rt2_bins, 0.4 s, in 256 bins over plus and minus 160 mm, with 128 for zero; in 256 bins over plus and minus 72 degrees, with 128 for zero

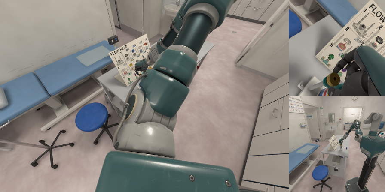R 145 -594 1028, 0 0 -100, 91 -41 0, 16, tips 11 25 124, 18 70 125, 6 44 64, -10 41 57, -22 40 51. Base. Head -83 55. Camera 57 -77 1514, 7 -56 -82, -99 -12 0

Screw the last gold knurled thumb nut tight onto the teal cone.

0 128 128 126 129 128 181 203 130 126 128 126 129 128 128 127 135 128 126 132 128 127 132 128 128 128 128 128
